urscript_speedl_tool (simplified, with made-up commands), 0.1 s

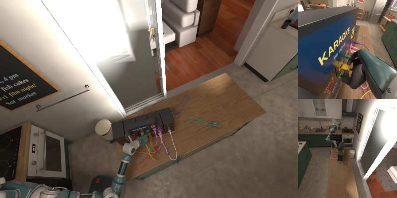R -215 1142 348, -13 85 51, 95 -3 30, 7, tips 18 31 107, 18 61 109, 7 45 63, -10 43 56, -22 41 51. Base. Camera 2213, -12 84 53, 99 14 0

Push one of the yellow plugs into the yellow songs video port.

speedl(in_tool([-0.004, 0.001, -0.001, 0.00, 0.00, 0.00]), a=5)
rq_move(237)
set_thumb([-0.005, -0.055, 0.025])
set_index([-0.010, 0.055, 0.025])
set_middle([0.000, 0.000, 0.000])
set_ring([0.000, 0.000, 0.000])
set_little([0.000, 0.000, 0.000])
set_base([0.000, 0.000, 0.01])
